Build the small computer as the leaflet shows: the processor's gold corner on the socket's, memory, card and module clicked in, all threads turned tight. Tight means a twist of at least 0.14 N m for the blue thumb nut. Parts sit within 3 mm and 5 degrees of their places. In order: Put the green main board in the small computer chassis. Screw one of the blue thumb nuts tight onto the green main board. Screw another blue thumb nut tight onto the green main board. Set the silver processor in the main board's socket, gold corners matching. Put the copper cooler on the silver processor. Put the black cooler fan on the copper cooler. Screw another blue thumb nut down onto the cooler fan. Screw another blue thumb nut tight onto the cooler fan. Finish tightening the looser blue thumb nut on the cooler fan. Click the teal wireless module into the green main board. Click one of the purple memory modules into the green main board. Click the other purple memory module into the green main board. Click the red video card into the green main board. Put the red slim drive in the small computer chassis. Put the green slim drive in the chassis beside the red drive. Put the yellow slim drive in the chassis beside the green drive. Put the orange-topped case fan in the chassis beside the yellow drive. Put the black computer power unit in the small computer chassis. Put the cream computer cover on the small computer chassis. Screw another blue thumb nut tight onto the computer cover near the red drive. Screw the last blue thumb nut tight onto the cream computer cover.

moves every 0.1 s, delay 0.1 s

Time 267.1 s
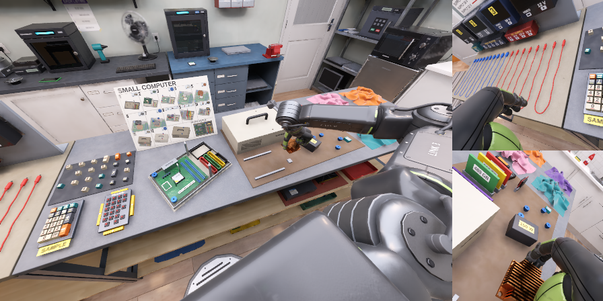C548 R563610358500600500590500543051t515517624i524583625m507584625r490542556l478542551e604546310 L356584244500600500589500455096t515512623i521394624m504394625r487393622l472396602e384578169 E472548

R452481488499496500500
R450486488500496500500
R450492487500496500500
R449496487499496501500e459488527
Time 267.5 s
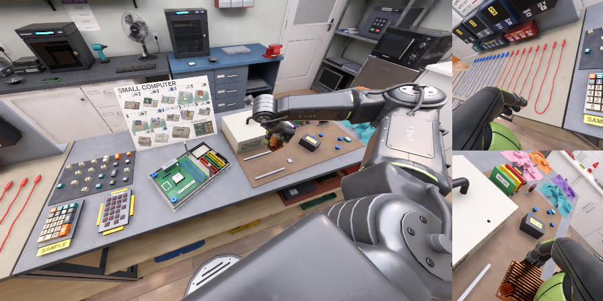C548 R541604353501600500587499549051t515517624i524583625m507584625r490542556l478542551e590541322 L356584244500600500589500455096t515512623i521394624m504394625r487393622l472396602e384578169 E472548

R449498487499496501500e453483525
R450498488500496500500e451478521
R449498487500495500500e447477517
R449497487500495500500e445481513
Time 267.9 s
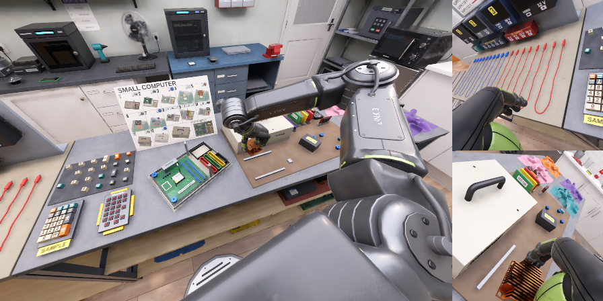C548 R518604348501600499584500555051t515517624i524583625m507584625r490542556l478542551e568533332 L356584244500600500589500455096t515512623i521394624m504394625r487393622l472396602e384578169 E472548

R450498487500496501500e449491510
R450499488500496501500e447490505
R451499488500496500500e445487500
R450499487500496501500e447493497
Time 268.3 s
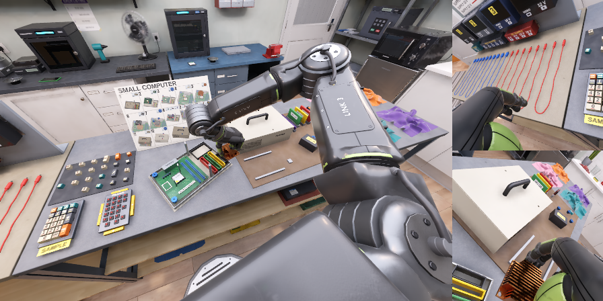C548 R495604342501600500580499560051t515517624i524583625m507584625r490542556l478542551e544528334 L356585244500600500589499455096t515512623i521394624m504394625r487393622l472396602e384578169 E472548

R450500487500495501500
R450502488500495501500
R450503488500496501500
R451504488500496500500
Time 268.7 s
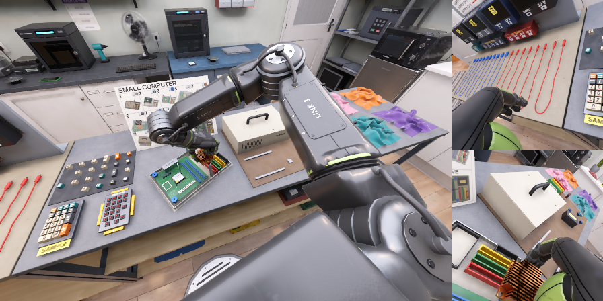C548 R472605337501600499576500565051t515517624i524583625m507584625r490542556l478542551e522530331 L356584244500600500589500455096t515512623i521394624m504394625r487393622l472396602e384578169 E472548

R452505488500495500500
R452505488500495501500
R456507489500496501500e463522484
R473513493e479530492
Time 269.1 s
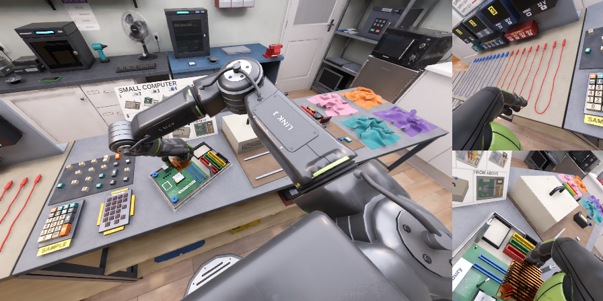C548 R451609332501600499572500570051t515517624i524583625m507584625r490542556l478542551e503537324 L356584244500600500589500455096t515512623i521394624m504394625r487393622l472396602e385578169 E472548

R491517498e492526498
R501511500e500515501
hold
hold
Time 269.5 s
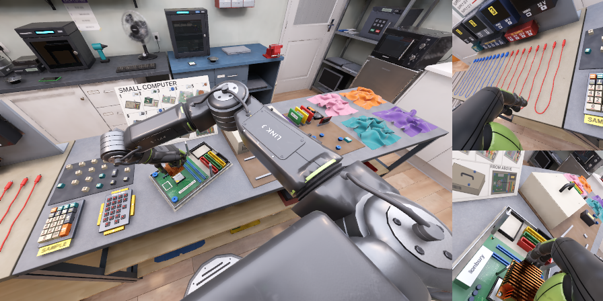C548 R448614331501600499571500570051t515517624i524583625m507584625r490542556l478542551e502544324 L357584244500600500589500455096t515512623i521394624m504394625r487393622l472396602e385578169 E472548

hold
hold
hold
hold
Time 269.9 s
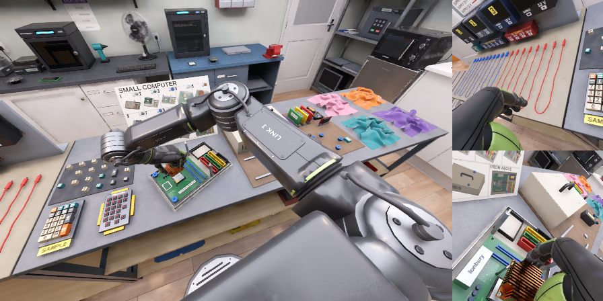C548 R448614331501600499571500570051t515517624i524583625m507584625r490542556l478542551e502544324 L357585244501600500589499455096t515512623i521394624m504394625r487393622l472396602e385578169 E472548

R503498500
Rt503529493m499485497r500501500
hold
hold
R502503500
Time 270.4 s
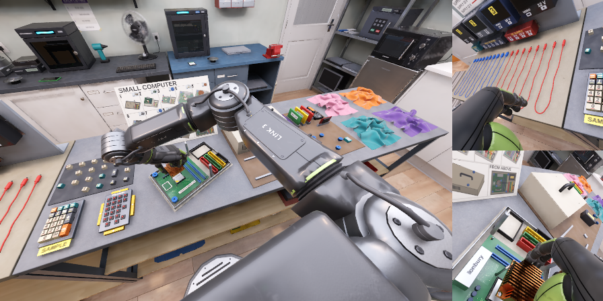C548 R449614332501600499571500570051t516517624i523583625m506583625r490543556l478542551e502544324 L357584244500600500589500455096t515512623i521394624m504394625r487393622l472396602e385578169 E472548

R502506500501500500500e499510500
R502506499
R502505499
R501504500
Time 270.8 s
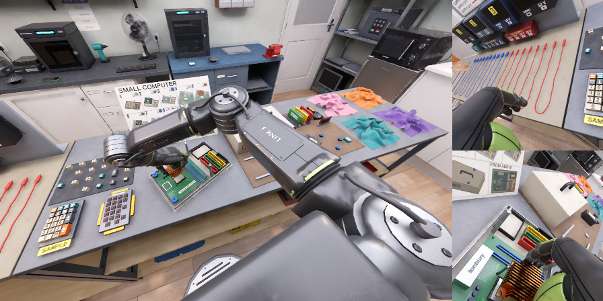C548 R449617332501600500571499570051t516517624i523583625m506583625r490543556l478542551e502547324 L357585244500600500589500455096t515512623i521394624m504394625r487393622l472396602e385578169 E472548

R501502500e499507500
R501500499
hold
hold
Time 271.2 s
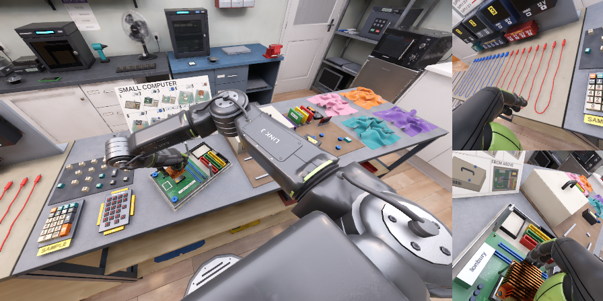C548 R449618332501600500571499570051t516517624i523583625m506583625r490543556l478542551e502549324 L357584244501600500589499455096t515512623i521394624m504394625r487393622l472396602e385578169 E472548

hold
R502507500
R502516500
R501520500e499520498
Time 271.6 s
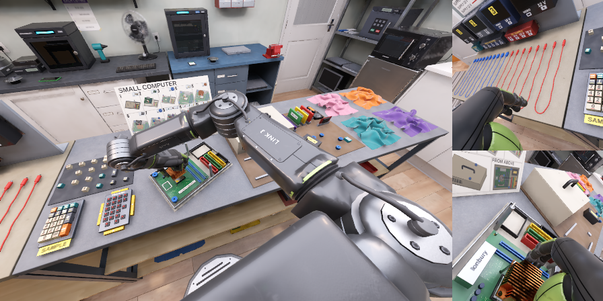C548 R449622332501600500571499570051t516517624i523583625m506583625r490543556l478542551e502551324 L357584244500600500589500455096t515512623i521394624m504394625r487393622l472396602e385578169 E472548

R501519499500499501500e501522499
R502515499e501516499
R502509500
hold
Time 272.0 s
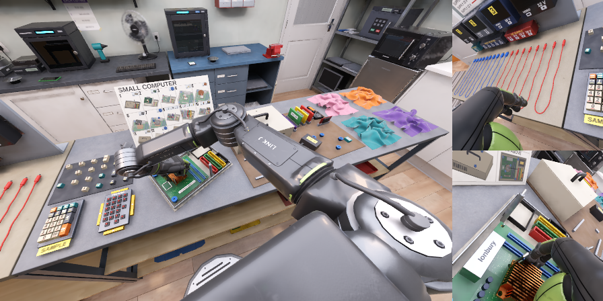C548 R449629332500600500571500571051t516517624i523583625m506583625r490543556l478542551e502558323 L357584244500600500589500455096t515512623i521394624m504394625r487393622l472396602e384578169 E472548

R501500499
Rt501529493
hold
R502500499t501522496i500489499m500489498
Rt500508499i500496500m500496500
R502500500t500499500i500501500m500501500
R503500501t500497500i500503500m500503500
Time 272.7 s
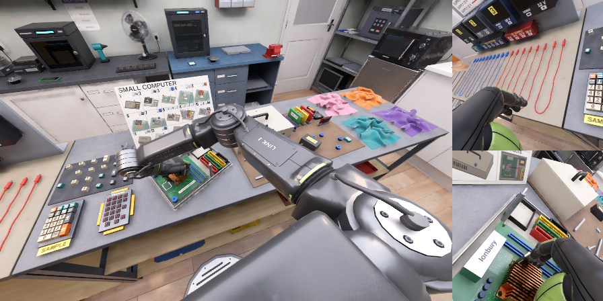C548 R449629332500600500571500571054t516515625i524584625m506584625r490543556l478542551e502558324 L356584244501600500589500455096t515512623i521394624m504394625r487393622l472396602e384578169 E472548

R503498501t500496500i500505500m500505500
R503486502t500489500i500508500m500507500r500498503l500498503
R506473504500499500500t499489499i500503500m500502500r500499503l500499503e502476504
R517470513500495500500t499494500i500498500m500499500r500498507l501498506e515468512
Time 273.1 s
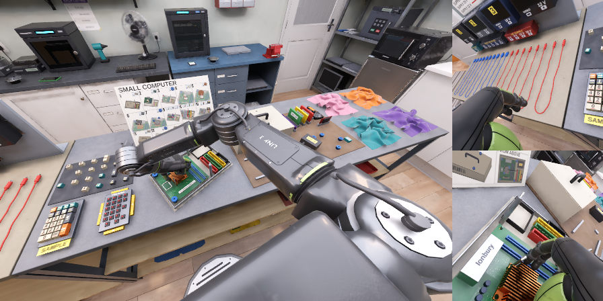C548 R450624333500600500570500571070t515505624i524591626m506590625r490542558l478541553e504553325 L357584244501600500589500455096t515512623i521394624m504394625r487393622l472396602e385578169 E472548

R528473523500491500500t499500500r500499505l501500504e531472517
R534477529499489500500i500498500r500500504l500500503e539479518
R535479531500488500500t500502500r500500502l500500502e543483516
R536480532500488500500r500500502e545483513
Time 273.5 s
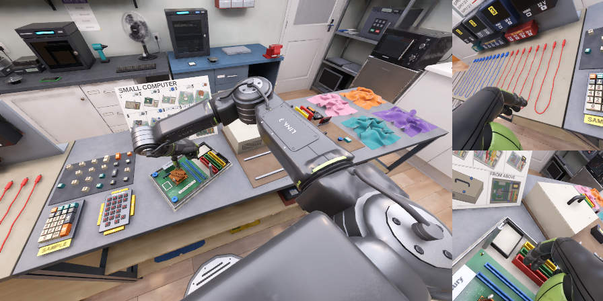C548 R463613345500600500558500581068t515505624i524588626m506588625r490541564l478540557e521543333 L357584244501600500589499455096t515512623i521394624m504394625r487393622l472396602e384578169 E472548

R536482532500488500500
R536485532500488500500r500499501l500500501
R535487531500488500500
R529489524500490500500r500500501
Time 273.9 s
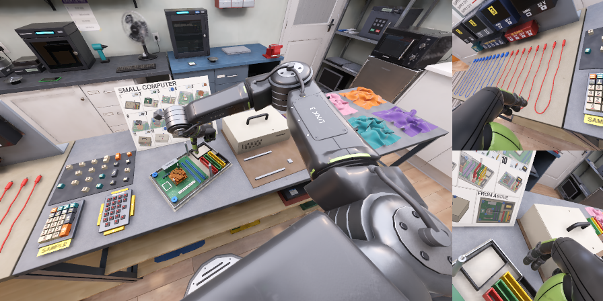C548 R478607359500600499542501591067t515506624i524588626m506588625r490540566l478540559e541537336 L356585244501600500589500455096t515512623i521394624m504394625r487393622l472396602e385578169 E472548

R520492516500494500500l501499501
R510496509501497500500
hold
R501499500500500500500
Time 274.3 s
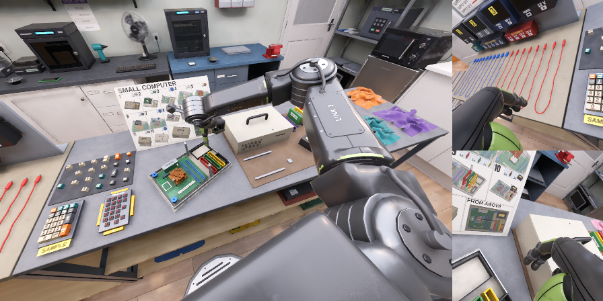C548 R483605364500600500536500593067t515506624i524588626m506588625r490540566l479539560e548536336 L356585244500600500589500455096t515512623i521394624m504394625r487393622l472396602e384578169 E472548

R502499499
hold
B499496500
B498488500
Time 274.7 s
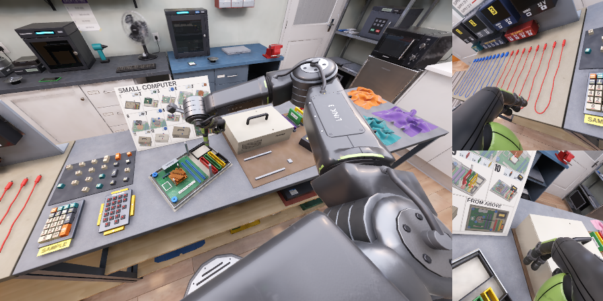C548 R484605364500600499536500593067t515506624i524588626m506588625r490540566l479539560e549536336 L356585244501600500589499455096t515512623i521394624m504394625r487393622l472396602e385578169 E472548

B496479500
B495470500
B493463500
B492455501
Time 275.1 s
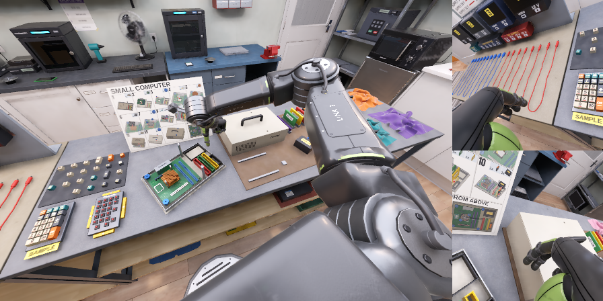C548 R485605364500600499536501593067t515506624i524588626m506588625r490540566l479539560e550536336 L357585244501600500589500455096t515512623i521394624m504394625r487393622l472396602e385578169 E472548

B491449501
B490445501
B489440500
B488437500
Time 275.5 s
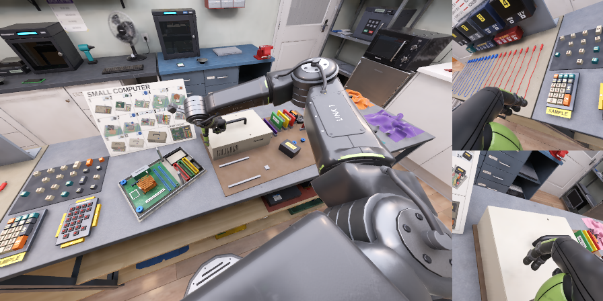C548 R484605364500600499536500593067t515506624i524588626m506588625r490540566l479539560e549536336 L357585244501600500589499455096t515512623i521394624m504394625r487393622l472396602e385578169 E472548

B488435501
B488435501
B488435500
B488435500
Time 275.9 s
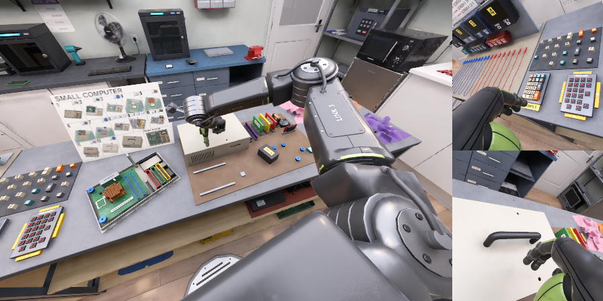C548 R483605364500600499536501593067t515506624i524588626m506588625r490540566l479539560e548536336 L356584244500600500589500455096t515512623i521394624m504394625r487393622l472396602e384578169 E472548

B489438501
B490443501
B490447500
B491453500
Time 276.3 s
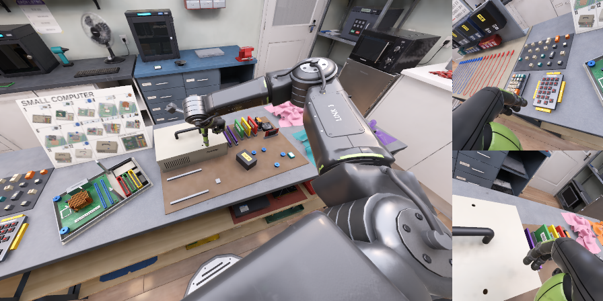C548 R483606364500600499536501593067t515506624i524588626m506588625r490540566l479539560e547536335 L356584243500600500589500455096t515512623i521394624m504394625r487393622l472396602e384578168 E472548

B493460501
B494467501
B495475500
B497483500
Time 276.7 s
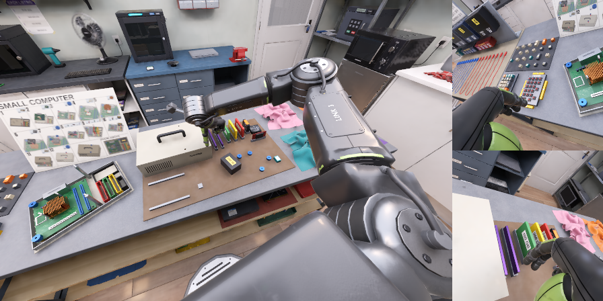C548 R483606364500600499536501593067t515506624i524588626m506588625r490540566l479539560e547536335 L356584243500600500589500455096t515512623i521394624m504394625r487393622l472396602e383578168 E472548

B499491500
hold
hold
hold
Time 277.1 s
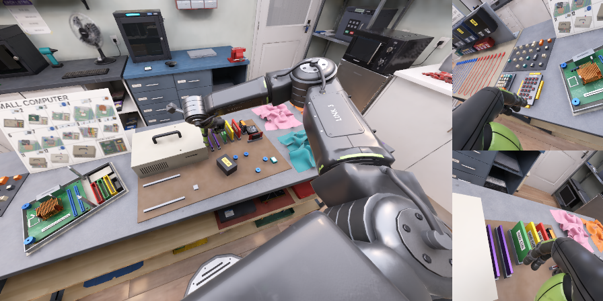C548 R483606364500600499536501593067t515506624i524588626m506588625r490540566l479539560e548536336 L356585244500600500589500455096t515512623i521394624m504394625r487393622l472396602e384578169 E472548

hold
hold
hold
hold
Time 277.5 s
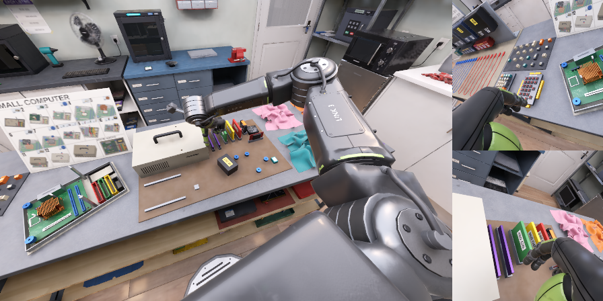C548 R484605364500600499536501593067t515506624i524588626m506588625r490540566l479539560e548536336 L356585244500600500589500455096t515512623i521394624m504394625r487393622l472396602e384578169 E472548

hold
R503500501t500499500i500502500m500501500
R512502510500496500500t500498500m500502500
R523505519500492500500i500502500
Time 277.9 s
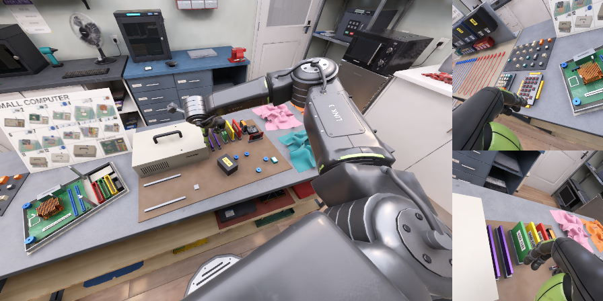C548 R486606366500600499534500594069t515505624i524589626m506589625r490540566l479539560e551536336 L356585244501600500589499455096t515512623i521394624m504394625r487393622l472396602e385578169 E472548

R532507527500490501500
R536508531500489501500
R538506533500488500500
R537504533501487500500
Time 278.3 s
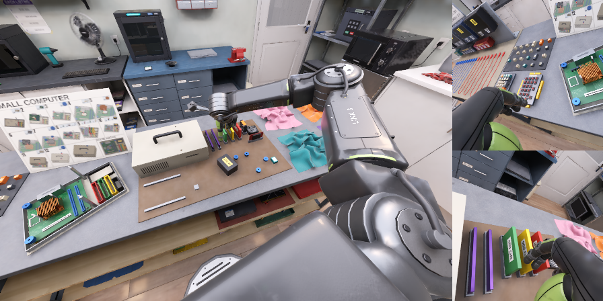C548 R500610379500600499517501598071t515504624i524590626m506590625r490540566l479539560e566539333 L356584244500600500589500455096t515512623i521394624m504394625r487393622l472396602e384578169 E472548

R536502532501487500500
R538502533500488500500
R538503533500488501500
R537505532501488501500e518505492
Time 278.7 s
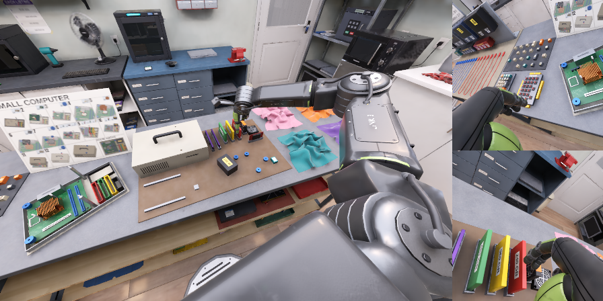C548 R516611394500600499498501600071t515504624i524590626m506590625r490540566l479539560e579542329 L356585244500600500589500455096t515512623i521394624m504394625r487393622l472396602e384578169 E472548

R536510531501488500500e511505495
R534515531501488500500
R533520529500489500500
R528522525501490500500
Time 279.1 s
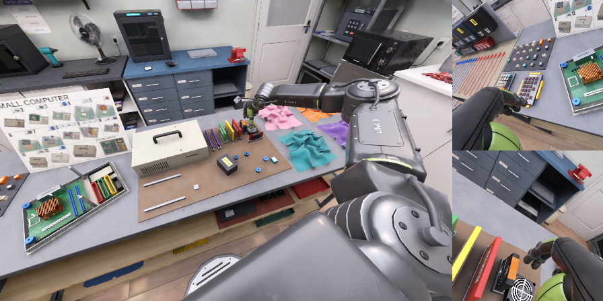C548 R531618408500600498480502598071t515504624i524590626m506590625r490540566l479539560e581545328 L356584244500600500589500455096t515512623i521394624m504394625r487393622l472396602e384578169 E472548

R517522515501494500500
R506520504
R501511499
hold
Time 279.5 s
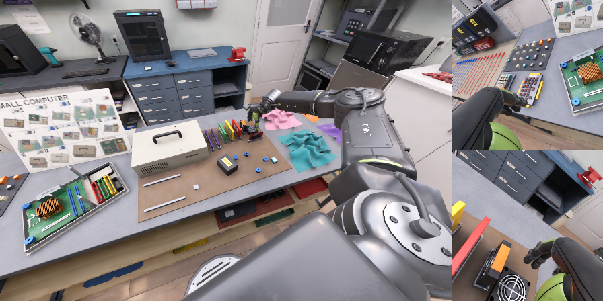C548 R536627411500600499475501597071t515504624i524590626m506590625r490540566l479539560e580550328 L356584244500600500589500455096t515512623i521394624m504394625r487393622l472396602e384578169 E472548

R500499499
hold
R500501499
R500510499
R500518499500499500500
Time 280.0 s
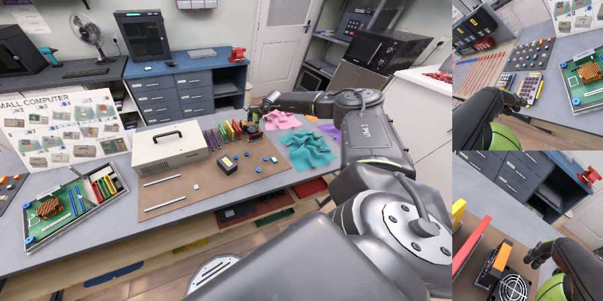C548 R536627412500600499475501597071t515504624i524590626m506590625r490540566l479539560e579551329 L356584244500600500589500455096t515512623i521394624m504394625r487393622l472396602e384578169 E472548

R500517499
R500512499
hold
R500500499
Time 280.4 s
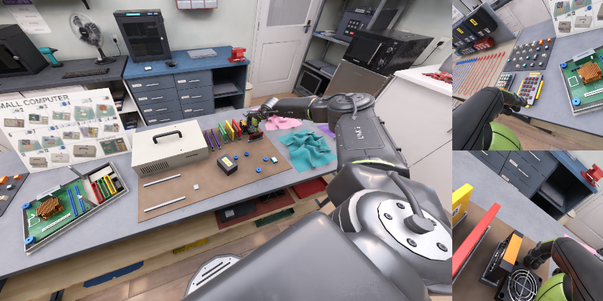C548 R536635411500600499474501597071t515504624i524590626m506590625r490540566l479539560e577554329 L356584244500600500589500455096t515512623i521394624m504394625r487393622l472396602e384578169 E472548

R500499499
hold
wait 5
R500499499t500505500i500496500m500495500
hold
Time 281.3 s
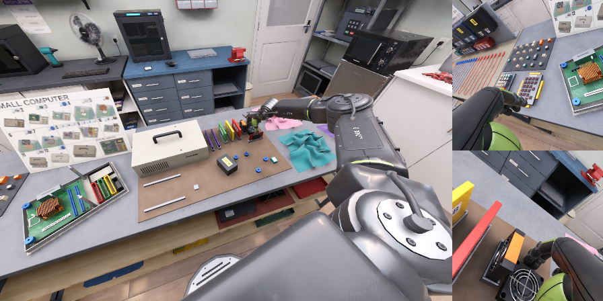C548 R535635411500600499474501597069t515505624i524589626m506589625r490540566l479539560e577554330 L356584244500600500589500455096t515512623i521394624m504394625r487393622l472396602e384578169 E472548

Ri500496500m500495500
Rt500504500i500496500m500495500
Rt500504500i500496500m500495500
Rt500504500i500495500m500495500
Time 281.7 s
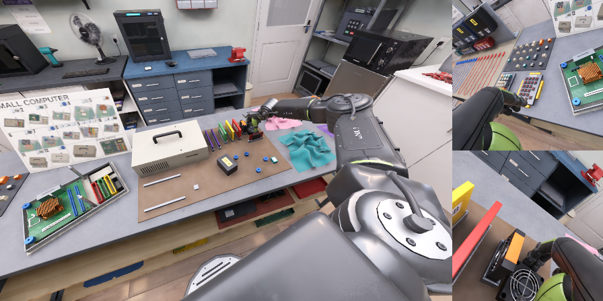C548 R535635411500600499474501597057t515510624i524583626m506582625r490540566l479539560e577554330 L356584244500600500589500455096t515512623i521394624m504394625r487393622l472396602e384578169 E472548

Rt500504500i500495500m500499500
Rt500499500i500495500
Rt500504500i500498500m500497500
Rt501514499i499495500m500493499r500500497l500500498
Rt502524497i499491499m500489498
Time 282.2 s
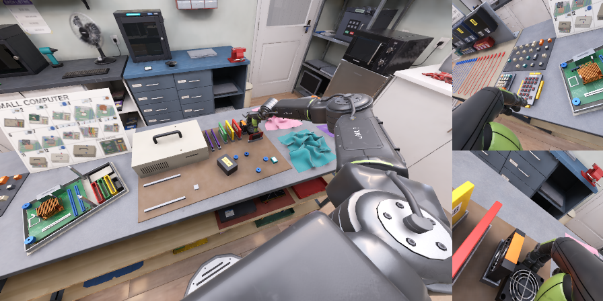C548 R535635411500600499474501597055t515510624i524580626m506581626r490540566l479539560e577554330 L356584244500600500589500455096t515512623i521394624m504394625r487393622l472396602e384578169 E472548

Rt502525496i499490498m500489497r500500497l501500497
Rt501525496i499487498m500487497r500500497
Rt501524496r500500497l501501497
Rr500500497
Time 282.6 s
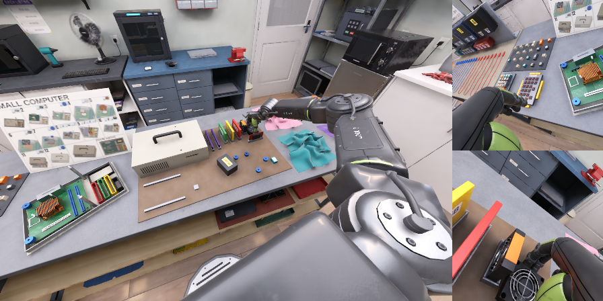C548 R535635411500600499474501597052t515513625i524580625m507580625r490540562l479539556e577554330 L356584244500600500589500455096t515512623i521394624m504394625r487393622l472396602e384578169 E472548

Rr500500497l500500498
Rl500500498
R500496499r500501497l500500498 L501499499
R500492499
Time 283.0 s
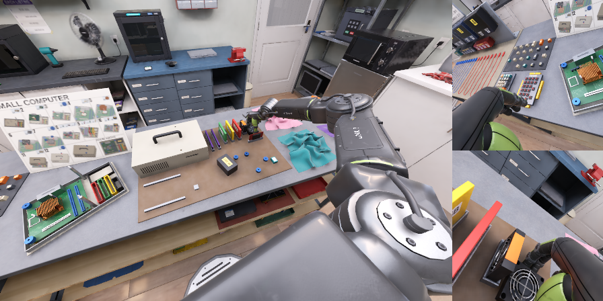C548 R535634411500600499474501597052t515512625i524580625m507580625r491540559l479540553e577553329 L356584244500600500589500455096t515512623i521394624m504394625r487393622l472396602e384578169 E472548

R500487499l500501498
R501482499
R501473499r499501499
R500461499e508483496 Le500500500
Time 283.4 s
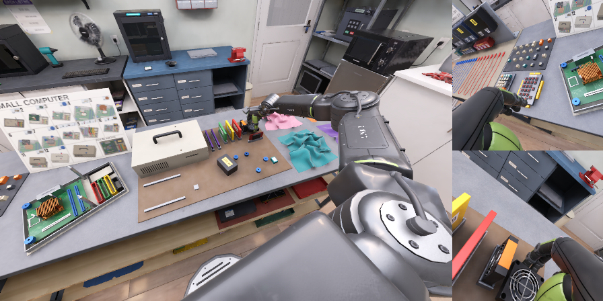C548 R535627411500600499474501597052t515512625i524580625m507580625r490541557l479541551e580550328 L356584244500600500589500455096t515512623i521394624m504394625r487393622l472396602e384578169 E472548

R498453496m499487497r499501499l500501499e509480495
R494451491500499500500e510479493
R484460482500498500500e509483493
R474476470500496500500
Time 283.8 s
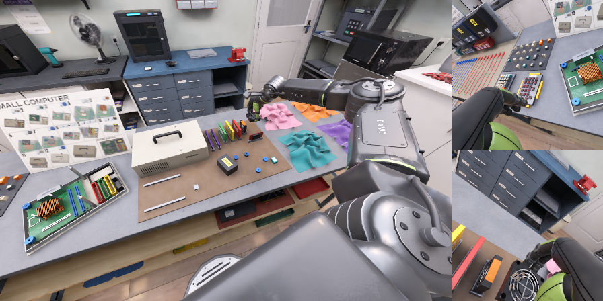C548 R531607407500600500473500596052t515512625i524580625m506580625r490542556l478542551e584542326 L356584244500600500589500455096t515512623i521394624m504394625r487393622l472396602e384578169 E472548

R467489463500495500500
R465496461499495500500
R465498460499494500500
R464499459500494500500
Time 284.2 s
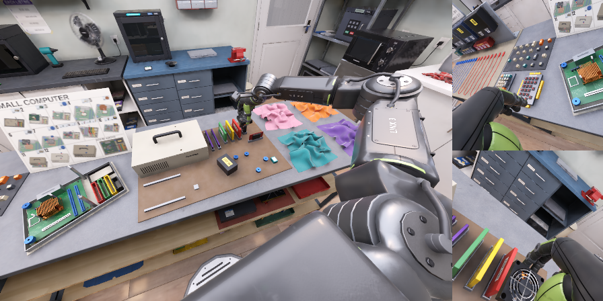C548 R516604391500600500465500594052t515512625i524580625m506580625r490542556l478542551e586540325 L356584244500600500589500455096t515512623i521394624m504394625r487393622l472396602e384578169 E472548

R464499460500495500500
R465500460499495500500
R465500460499494500500e487495507
R465499461499494501500e483493508
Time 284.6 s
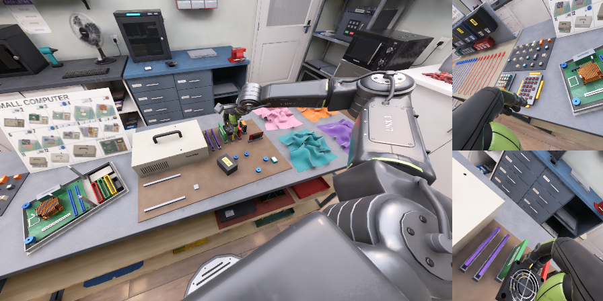C548 R500605374500600500458500591052t515512625i524580625m506580625r490542556l478542551e582539327 L356584244500600500589500455096t515512623i521394624m504394625r487393622l472396602e384578169 E472548

R469499465500495501500
R478499473500496500500
R487499484
R495499493
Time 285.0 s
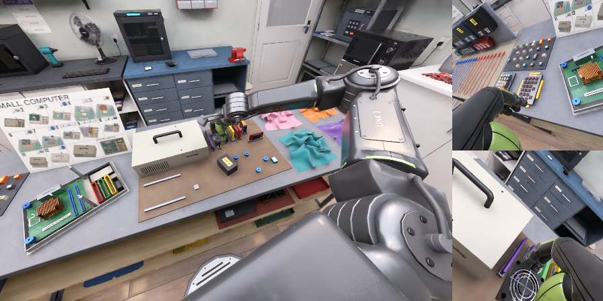C548 R490605362500600500453500588052t515512625i524580625m506580625r490542556l478542551e576537330 L356585244501600500589499455096t515512623i521394624m504394625r487393622l472396602e384578169 E472548

hold
hold
hold
hold
R502499500
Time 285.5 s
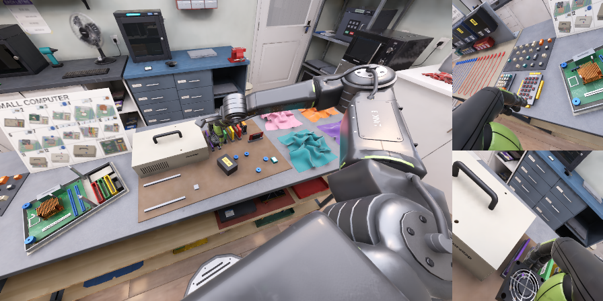C548 R489605361500600499453500588052t515512625i524580625m506580625r490542556l478542551e575537330 L356584244500600500589500455096t515512623i521394624m504394625r487393622l472396602e384578169 E472548

hold
hold
hold
B500502500
B502507501
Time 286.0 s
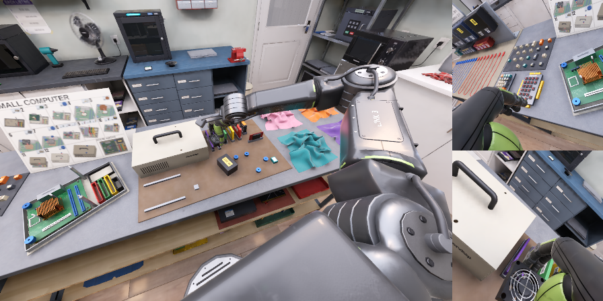C548 R490605362500600499453500588052t515512625i524580625m506580625r490542556l478542551e575537330 L356584244500600500589500455096t515512623i521394624m504394625r487393622l472396602e384578169 E472548

B504514503
B506522505
B508529507
B510536508
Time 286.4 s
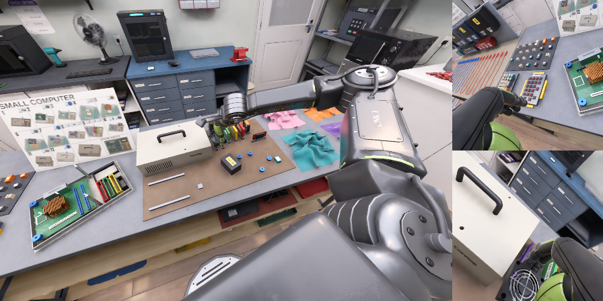C548 R489605361499600499453500588052t515512625i524580625m506580625r490542556l478542551e572537329 L356584244500600500589500455096t515512623i521394624m504394625r487393622l472396602e381578168 E472548

B511541509
B512546510
B513551512
B514555512
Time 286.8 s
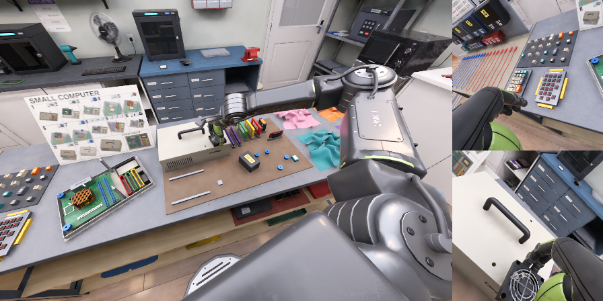C548 R489605362500600499453501588052t515512625i524580625m506580625r490542556l478542551e572537329 L356584244500600500589500455096t515512623i521394624m504394625r487393622l472396602e381578167 E472548

B516558513
B516559513
B516561514
B516561513
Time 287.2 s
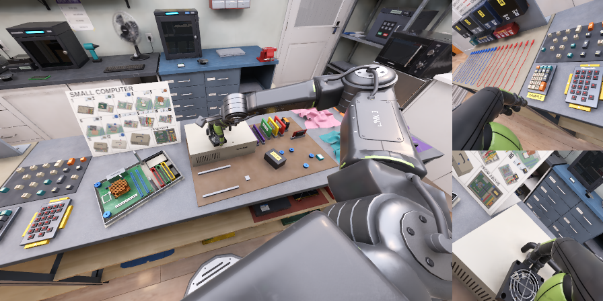C548 R490605362500600499453501588052t515512625i524580625m506580625r490542556l478542551e572537329 L356585244500600500589500455096t515512623i521394624m504394625r487393622l472396602e381578167 E472548

B516561514
B515558513
B514556512
B514553511
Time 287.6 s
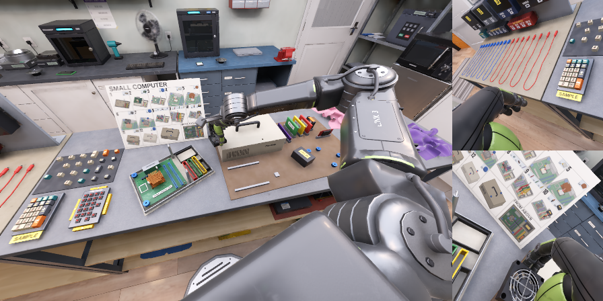C548 R490605361500600499453500588052t515512625i524580625m506580625r490542556l478542551e573537329 L356585244501600500589499455096t515512623i521394624m504394625r487393622l472396602e382578168 E472548

B513548511
B511542510
B510537509
R503499500 B508531507
